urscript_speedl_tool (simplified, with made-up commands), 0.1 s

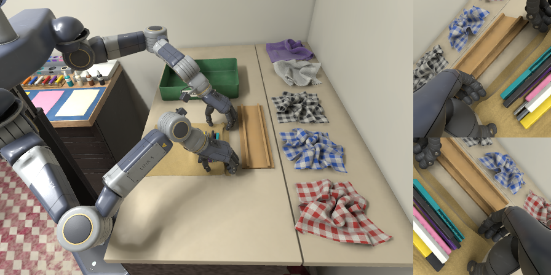R -6 625 512, -2 100 -1, 98 2 22, 48, tips 15 15 124, 21 78 126, 4 78 125, -13 79 121, -28 81 109. L 5 626 708, -2 100 0, -95 -2 30, 48, tips 15 -15 124, 21 -78 125, 4 -78 125, -13 -78 122, -28 -81 109. Base. Camera 641, -5 70 72, 100 7 0

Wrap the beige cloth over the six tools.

right: speedl(in_tool([0.000, 0.000, 0.000, 0.00, 0.00, 0.00]), a=5)
right: rq_move(126)
right: set_thumb([0.000, 0.000, 0.000])
right: set_index([0.000, 0.000, 0.000])
right: set_middle([0.000, 0.000, 0.000])
right: set_ring([0.000, 0.000, 0.000])
right: set_little([0.000, 0.000, 0.000])
left: speedl(in_tool([-0.001, 0.000, 0.005, 0.00, 0.00, 0.00]), a=5)
left: rq_move(125)
left: set_thumb([0.000, 0.000, 0.000])
left: set_index([0.000, 0.000, 0.000])
left: set_middle([0.000, 0.000, 0.000])
left: set_ring([0.000, 0.000, 0.000])
left: set_little([0.000, 0.000, 0.000])
set_base([0.000, 0.000, 0.00])
